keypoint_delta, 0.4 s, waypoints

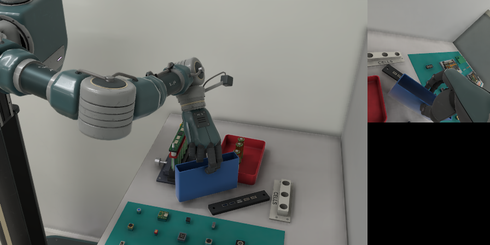R 60 660 855, 1 100 0, 36 -1 -93, 27, tips 15 26 124, 24 68 125, 6 68 125, -10 40 60, -21 40 54. Base. Camera 1568, 0 54 84, 100 0 0

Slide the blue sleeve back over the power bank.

R498412503504500486495500514t501514496i499493498m500493498r500501497l500500498 B500500500
